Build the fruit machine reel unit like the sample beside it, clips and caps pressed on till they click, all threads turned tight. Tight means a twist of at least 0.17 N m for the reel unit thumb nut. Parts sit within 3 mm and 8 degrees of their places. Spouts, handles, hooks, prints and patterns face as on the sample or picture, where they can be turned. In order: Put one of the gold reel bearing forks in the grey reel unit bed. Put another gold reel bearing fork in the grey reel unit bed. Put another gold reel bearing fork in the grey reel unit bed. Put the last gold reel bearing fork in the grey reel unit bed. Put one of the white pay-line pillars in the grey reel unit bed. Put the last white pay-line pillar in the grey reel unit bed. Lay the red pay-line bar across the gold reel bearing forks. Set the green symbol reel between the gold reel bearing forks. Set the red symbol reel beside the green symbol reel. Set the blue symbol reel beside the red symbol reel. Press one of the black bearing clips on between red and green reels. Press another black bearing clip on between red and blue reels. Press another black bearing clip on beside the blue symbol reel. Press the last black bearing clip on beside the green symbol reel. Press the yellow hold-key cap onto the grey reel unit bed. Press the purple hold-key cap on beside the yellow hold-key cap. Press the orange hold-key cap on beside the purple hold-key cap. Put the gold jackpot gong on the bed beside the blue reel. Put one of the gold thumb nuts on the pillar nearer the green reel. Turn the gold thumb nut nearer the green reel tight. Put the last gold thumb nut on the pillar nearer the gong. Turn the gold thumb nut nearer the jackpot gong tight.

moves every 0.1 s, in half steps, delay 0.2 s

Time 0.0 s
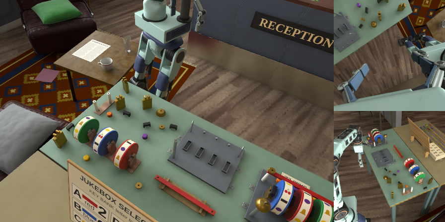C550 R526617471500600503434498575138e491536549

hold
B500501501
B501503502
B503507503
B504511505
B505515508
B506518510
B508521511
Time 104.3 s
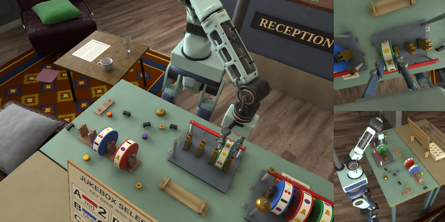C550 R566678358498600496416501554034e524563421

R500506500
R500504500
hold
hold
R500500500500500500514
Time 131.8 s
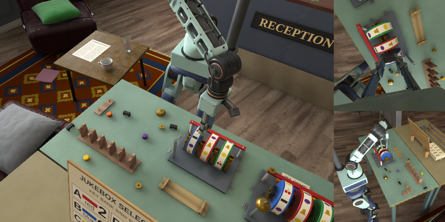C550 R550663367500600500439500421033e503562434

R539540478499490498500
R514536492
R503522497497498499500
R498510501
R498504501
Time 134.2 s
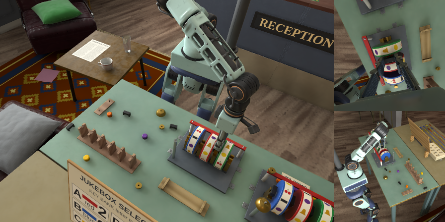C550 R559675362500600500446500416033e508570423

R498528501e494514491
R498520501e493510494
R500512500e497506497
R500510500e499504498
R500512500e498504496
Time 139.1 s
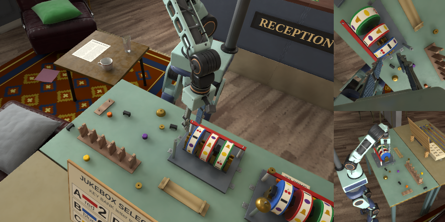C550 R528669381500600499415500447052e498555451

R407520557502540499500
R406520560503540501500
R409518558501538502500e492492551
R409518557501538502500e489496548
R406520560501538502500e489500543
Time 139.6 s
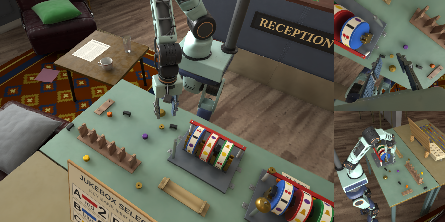C550 R503674397500600500402500481052e496551467

R409520557501538502500
R406520560503540501500
R405520558500538500500
R409528557500538500500
R416544554501536502500e466524518
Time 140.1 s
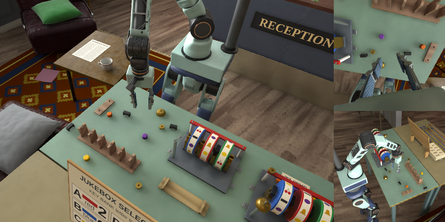C550 R478679413500600500402500517052e492552478

R430558541501528502500e460534508
R454568530501518502500e461536494
R479562513501510502500
R495546504
R500526500
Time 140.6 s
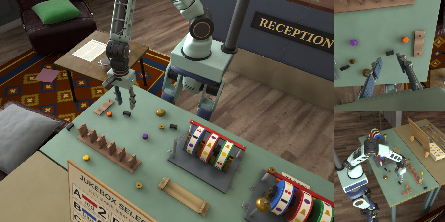C550 R462695423501600500408501540052e482561479

R500510500
hold
hold
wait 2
R501510497500498500500
R501522497
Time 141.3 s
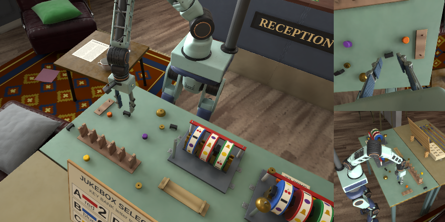C550 R462698423500600500408500540052e481562477

R501534497
R499538498500498500500
R499532498
R499522498
R500510500
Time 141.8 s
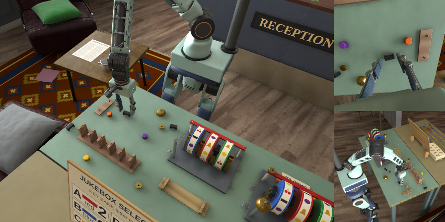C550 R462705423500600500408500538052e477567473

hold
hold
R500500500500500500460
R500500500500500500460
R500500500500500500460
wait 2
R500500500500500500460
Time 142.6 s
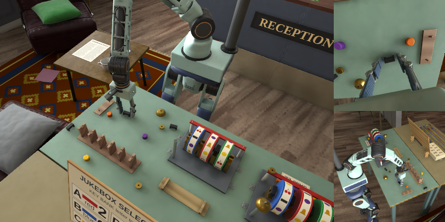C550 R462707423500600500408500538052e477567473

R500500500500500500460
hold
hold
hold
hold
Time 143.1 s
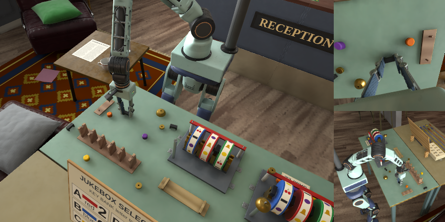C550 R462707423500600500408500538033e477567473

hold
R500490500
R500476500
R504456498500498500500e516478524
R510442494500496500500
R531436481500486500500
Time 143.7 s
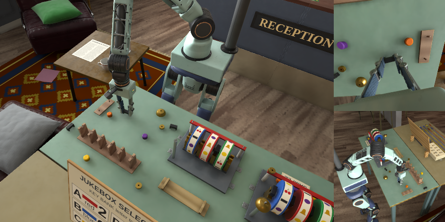C550 R462702423500600500407500538033e479564475

R555438465499474498500
R569448457500466500500
R576460452502464499500e522480485
R576468452501464497500
R576470452499464498500
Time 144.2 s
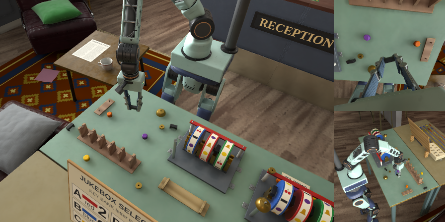C550 R477687413499600500401499515033e488556475

R576472454499464498500
R578470453500464500500
R576470452499464498500e511498474
R574472453499464498500e505502474
R574472453499464498500e505504470
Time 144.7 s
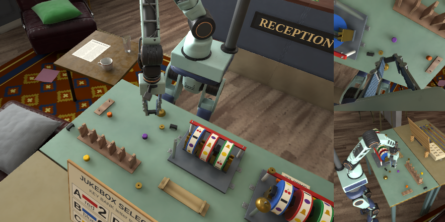C550 R498679400499600501402499481033e493553467

R577470451500464500500e508504467
R576470454500464500500
R576470452499462498500
R577472451499462498500
R577472451500464500500
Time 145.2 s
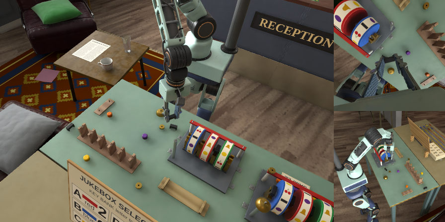C550 R518671388499600500414500449033e495554458

R576472454500466500500e510514451
R574474455499466498500e508518451
R572484454497464499500e512520445
R568496455497466499500e513524443
R554518467499476498500e511526448
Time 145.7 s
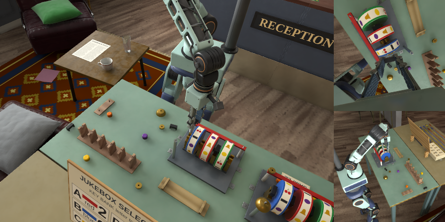C550 R538664375499600500436500423033e499558444

R531538481500486500500e506526461
R512536493e500518478
R502522499
hold
hold
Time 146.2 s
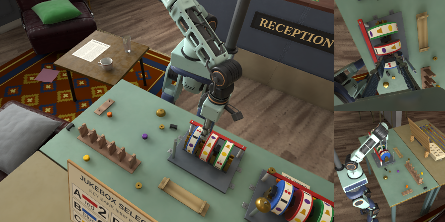C550 R546671370499600500446500416033e500564434

R500500500
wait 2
R498504501
R498506501
R498508501
R500510500
R500510500
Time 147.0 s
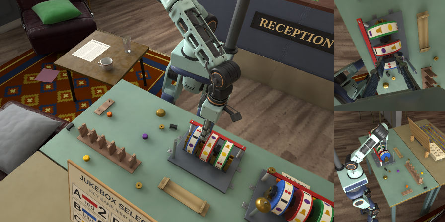C550 R546672370500600500446500416033e500564434

R500510500
R500510500
R500510500
R500506500
hold
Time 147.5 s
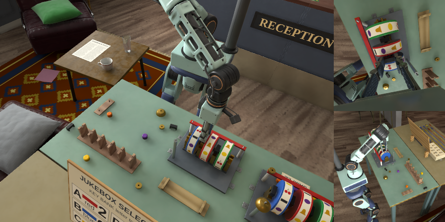C550 R546675370500600500446500416033e500565433

hold
R500512500
R500524500
R500530500
R502526499
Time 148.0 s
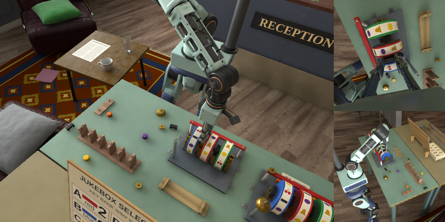C550 R546677370500600500446500416033e500566432

R500520500
R500514500
R500510500
R500510500
R500512500
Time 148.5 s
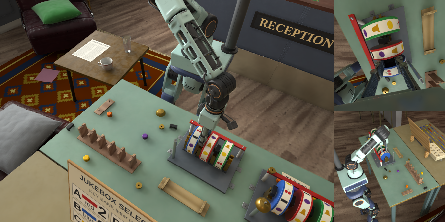C550 R546682370500600500446500416033e500568429

R501512502
R501508502
hold
hold
R500508500
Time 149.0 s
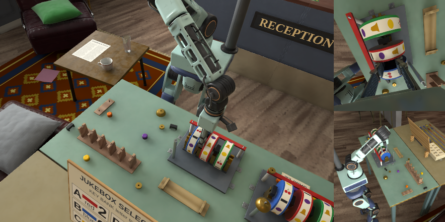C550 R546685370499600500446500416033e500569428

R500512500
R500520500
R500528500e492516490
R500534500
R498538501
R498538501
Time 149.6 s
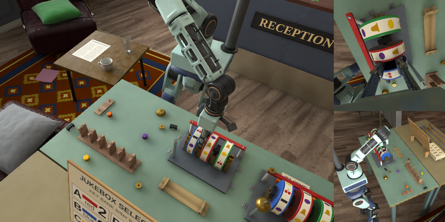C550 R546685370499600499446499416033e500570428

hold
R500528500
R500520500
R500518500
hold
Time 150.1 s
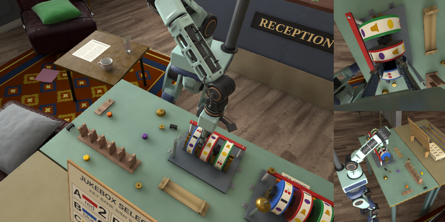C550 R546685370499600500446499416033e500570428

hold
R500510500
R500504500
R500500500
R500498500
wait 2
